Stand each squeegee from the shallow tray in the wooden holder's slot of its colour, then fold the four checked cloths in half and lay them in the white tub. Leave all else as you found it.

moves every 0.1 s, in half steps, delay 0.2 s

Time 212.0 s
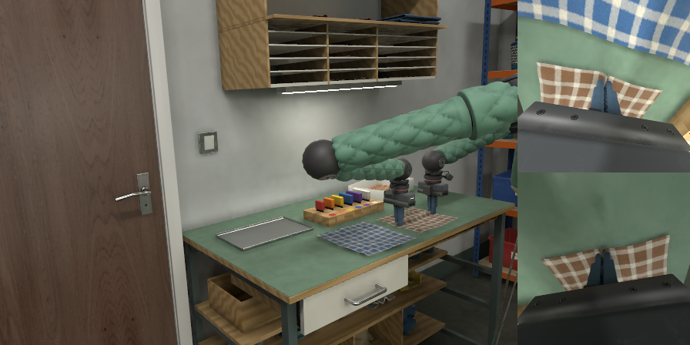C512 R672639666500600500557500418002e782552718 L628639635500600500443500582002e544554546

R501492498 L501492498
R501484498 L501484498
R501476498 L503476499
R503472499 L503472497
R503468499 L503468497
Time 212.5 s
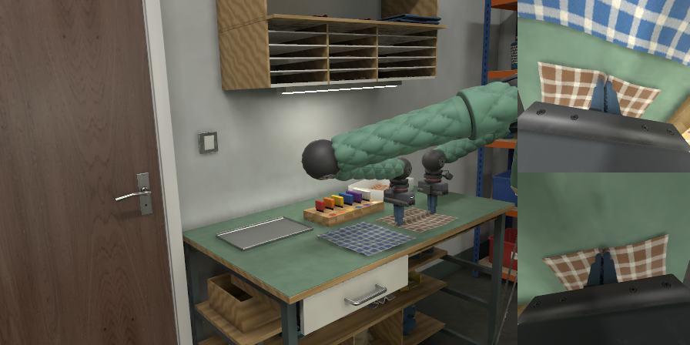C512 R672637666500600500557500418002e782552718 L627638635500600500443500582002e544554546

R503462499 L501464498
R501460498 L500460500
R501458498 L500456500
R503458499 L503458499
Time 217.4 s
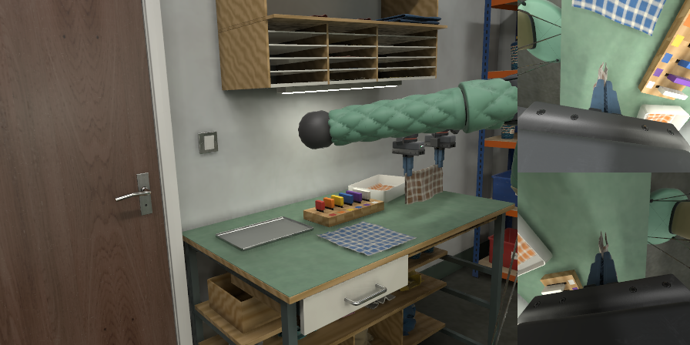C512 R681592674500600500560500420002e800527720 L638592642500600500440501580002e545533561

R551498571503494499500e565494479 L559498561500492500500e542510587
R542498570503494499500 L551496560500492500500
R537496572500492500500 L546496562501494498500
R531496571500492500500 L537498561503494499500
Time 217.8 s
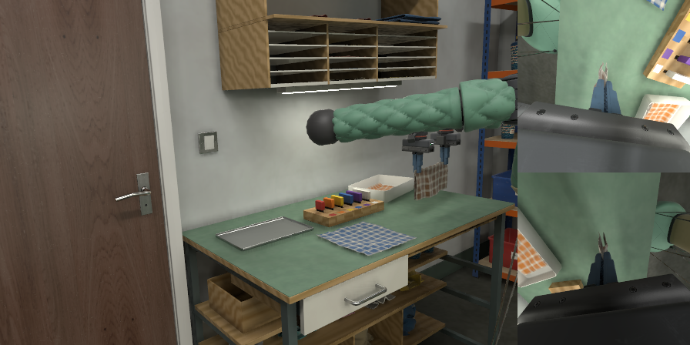C512 R694592690500600500565500424002e817525715 L653592656500600499435500576002e553534580

R525496569502494501500 L534498560502494501500
R520496571503494499500 L530498562502494501500
R516498576501494498500 L524498566500494500500
R511498583500494500500e500498500 L519498573500492500500
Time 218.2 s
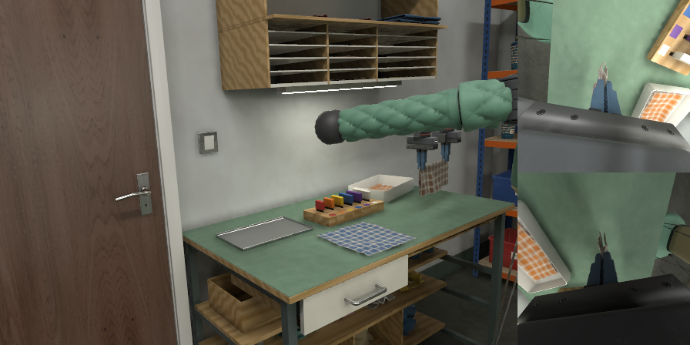C512 R701592706500600500568500427002e827524711 L662592669500600500432500573002e561536594

R506498589502494501500e492498503 L516498580502492501500
R500498593502494501500e479498509 L509500584503494499500
R493500590502494501500e469504513 L500500582503494499500
R481498583e458506517 L487500579
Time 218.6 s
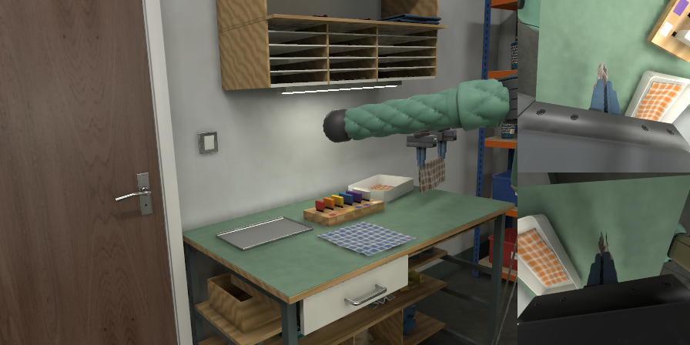C512 R704592724500600500572500430002e829523710 L666592685500600499428500570002e569536605

R474500574503498499500e450508520 L474502572502498501500
R462504564e438510524 L460506564
R450508557e431508525 L450508557
R442512550 L444510552
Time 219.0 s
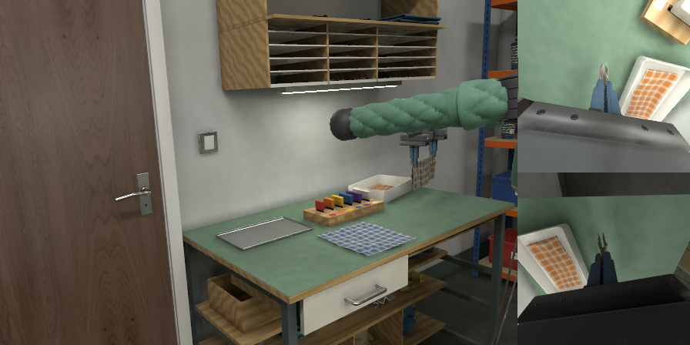C512 R701593742500600500573500432002e823523713 L664593703500600499426500568002e576536612

R442516545 L442516545e512506512
R446518540 L444518540e512506512
R448520537 L448520537e511510509
R453522535 L455522535
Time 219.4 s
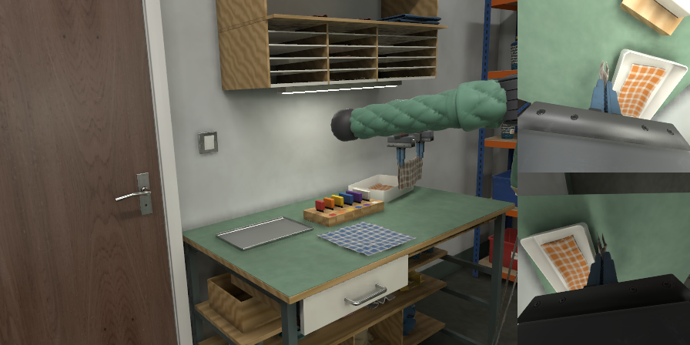C512 R691596753500600500574500432002e810524717 L655596713500600500426500568002e577536613

R458524532 L458526532
R464530530 L464530528
R464538528 L465538527
R469540528 L467542527
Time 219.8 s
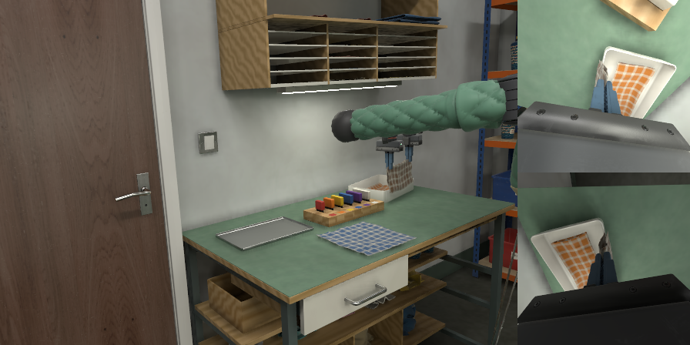C512 R681601761500600500573500432002e799527720 L644601722500600500426500568002e578537614

R470542526e437526506 L467544527
R468544526e436528504 L468544526
R467542527e432530502 L468544526
R465540527e428534500 L466540529
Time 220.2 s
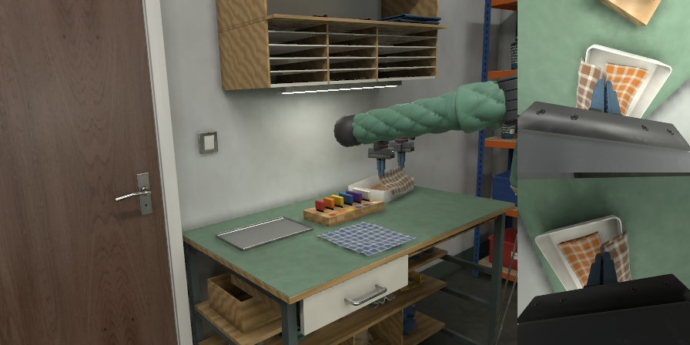C512 R673609768500600500574500432002e789531721 L637610728500600500426500568002e580542615

R467536527e426534500 L466536529
R466534529e423534498 L466534529
R464532528e424528496 L466532529
R465528527 L465530527
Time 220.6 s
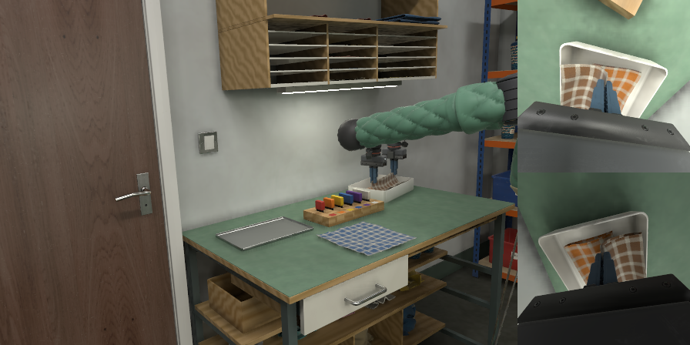C512 R666619774500600500574500432002e778536721 L630619735500600500426500568002e584546617

R467526527 L467526527
R470522524 L473520523
R476520520 L474518520
R480514516 L478516517e543510531
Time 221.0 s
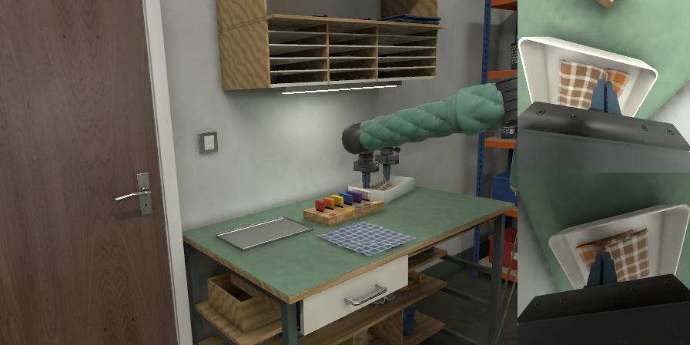C512 R658627781500600500574500432002e767540721 L622628742500600500426500568002e589549620

R482508512 L484512513
R487506510 L488506508
R491504505 L490504504
hold
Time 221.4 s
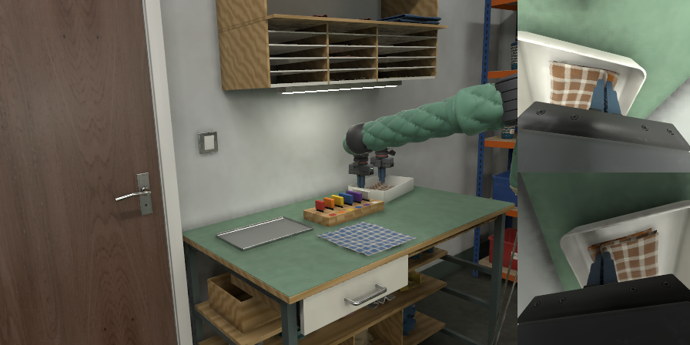C512 R654631786500600500574500432002e759543720 L618632746500600500426500568002e593550623

R498496499
hold
hold
R502496496500498500500
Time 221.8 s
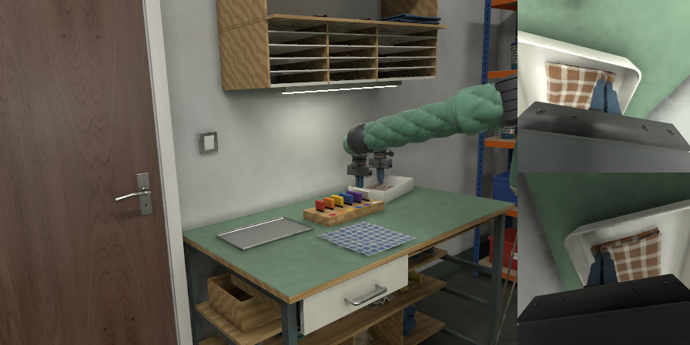C512 R652632787500600500574500432002e757543720 L616633747500600500426500568002e593550624

hold
hold
L498496495
hold
hold
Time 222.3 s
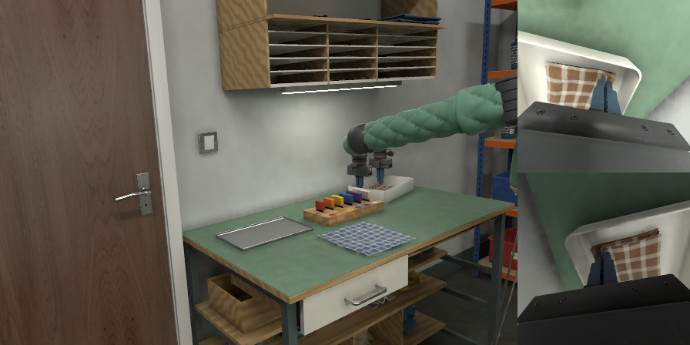C512 R653632787500600500574500433002e757543720 L616633747500600500426500568002e593550624

hold
hold
R501496498500500500525 L501496498500500500525
hold
L500496496
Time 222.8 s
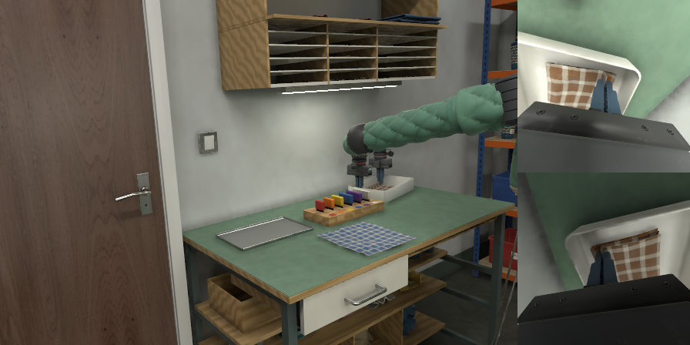C512 R653632787500600500574500433002e757543720 L616633747500600500426500568002e593550624

hold
hold
hold
hold
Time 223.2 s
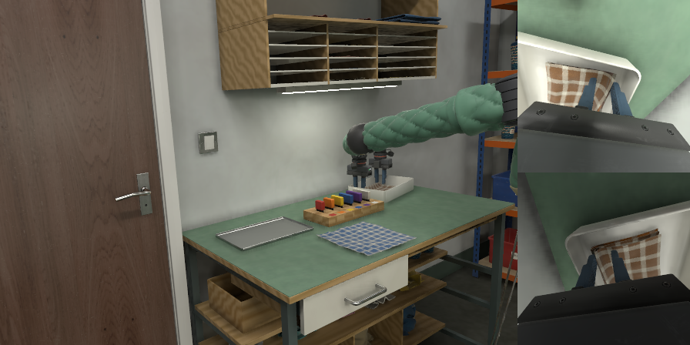C512 R653632787500600500574500433027e757544720 L616633747500600500426500568027e593550624

hold
hold
hold
R498494495
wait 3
R501492498 L501492498
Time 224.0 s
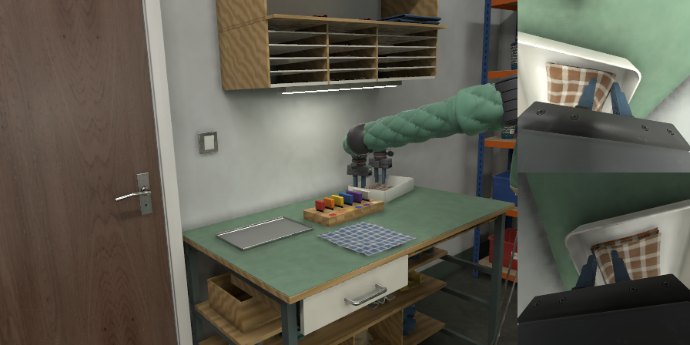C512 R652632787500600500574500433027e757543720 L616633747500600500426500568027e593550624

R501486498 L501486498
R502474496 L502476496
R500464496 L500468496
R500452496e479490498 L500456496
R500446494500500500523e480484500 L502448494500500500523
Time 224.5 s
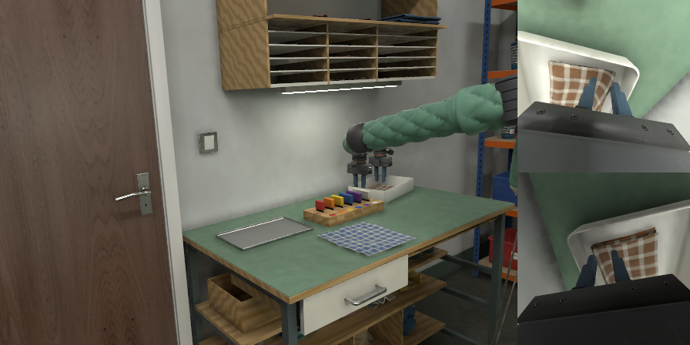C512 R653629787500600500574500433027e758543720 L616630747500600500426500568027e593549624

R503448493e482484501 L502446494
R504456491 L504452491
R504468484500502500500 L504464484500502500500
R509478473500504500500 L506476476500504500500
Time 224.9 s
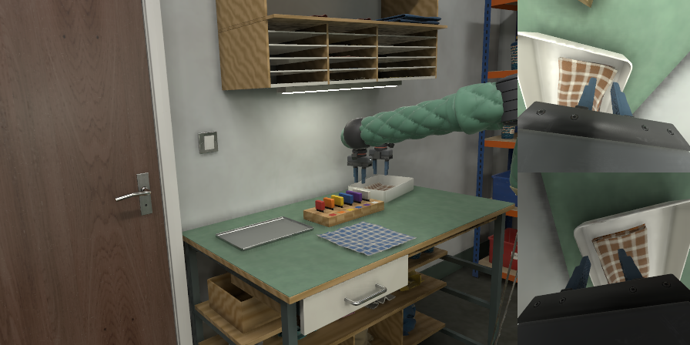C512 R653621786500600500574500433051e760537721 L616621747500600500426500568027e590545623

R514484456500506500500 L510482461500504500500
R519484443500506500500 L513484447500506500500e478500480
R523486429500506500500 L516486431500506500500e468502472
R524486417500506500500 L517486418500506500500e462504462
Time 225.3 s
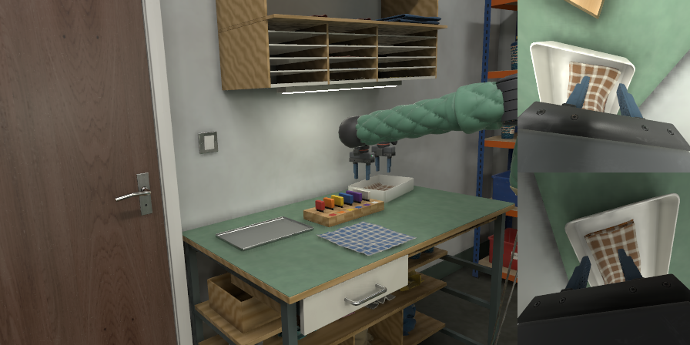C512 R655616780500600500572500430050e766535722 L618616741500600500428500569050e585543619

R526488407498504499500 L520488406498506499500e458510454
R528488401498504499500 L519490402499506497500e457508452
R530492396498506499500 L519494397499506497500
R529492389500506500500 L519494393
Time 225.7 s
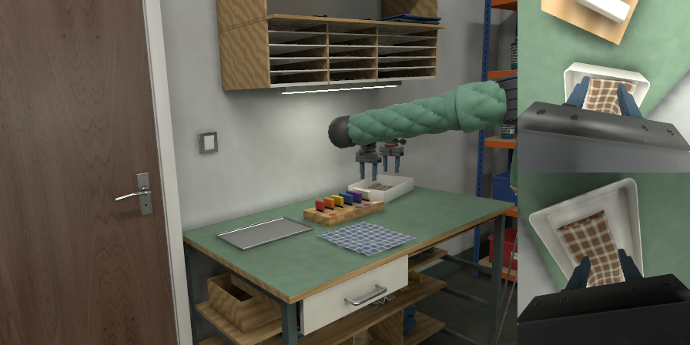C512 R660614762500600500569500428050e778533722 L622613724499600500431499573050e574541609

R527492388500506500500e532504496 L519494393498504499500
R526494390498504499500e528502496 L516494394498506499500
R523494393498504499500e519506497 L512494399498506499500
R519496397498506499500e514510497 L507496405498506499500
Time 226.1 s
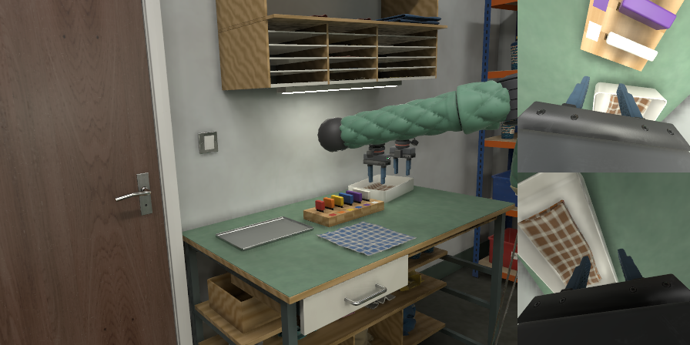C512 R666613743500600501566501425050e789533721 L625613705500600500433500575050e563542595

R513498406498506499500e503508499 L500498416
R510498413498504499500 L496500420500502500500
R504498417 L489500422500502500500
R497498419 L485500422e476498449
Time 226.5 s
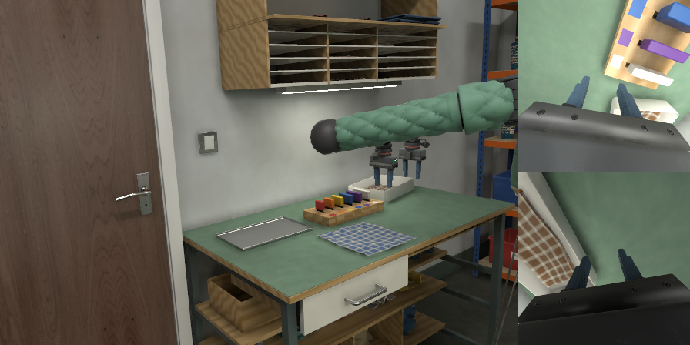C512 R670612722500600500564501423050e795533720 L627612686500600500437500577050e555542582

R486500418 L479502420
R479502415 L474504418
R474504418 L468506420
R468504415 L465504418
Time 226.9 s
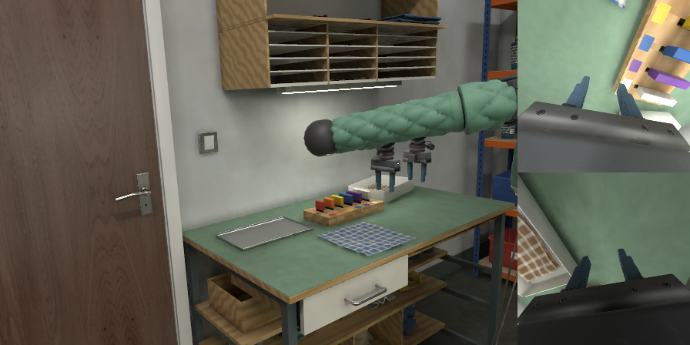C512 R670612705500600500563500422050e793534720 L624613670500600500437500578050e549541569

R464504416e431514504 L462506419
R458506413 L460506418
R454506414 L459508422e481494421
R454508418 L457508426e485494422
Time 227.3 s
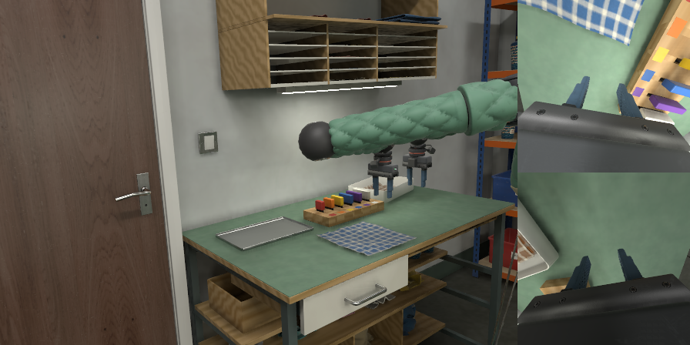C512 R662614686500600500563500422050e783537721 L616615651500600500437500578050e543541552

R451508419 L455508427e486492418
R454508424 L456506430e490494420
R453510426 L455508431e493490423
R452510428500502500500 L456510434e497494425
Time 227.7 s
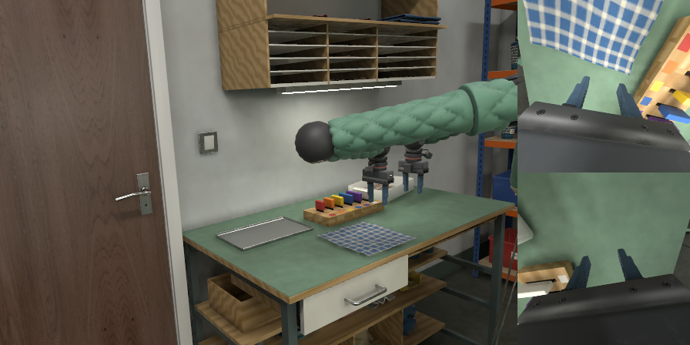C512 R652616669500600500563500422050e767541721 L607617635500600500437500578050e539539534

R452510432 L454510438500502500500e500494428
R453512435499502502500 L454512440500504500500
R453516437499504502500 L454514440
R450514438 L454514440499502502500
